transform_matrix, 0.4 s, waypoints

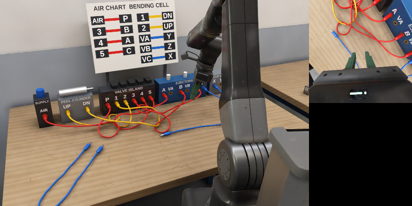R 577 29 129, 5 25 -97, 98 -20 0, 28. Base. Camera -433 259 642, 88 -6 -48, -6 -100 2
matrix: 0.195 0.980 0.048 0.577 0.948 -0.200 0.248 0.029 0.253 -0.002 -0.967 0.129; gripper: 0.028
base: 0.000 0.000 0.000

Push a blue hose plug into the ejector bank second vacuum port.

matrix: -0.121 0.992 -0.039 0.500 0.958 0.127 0.258 0.114 0.260 -0.006 -0.965 0.123
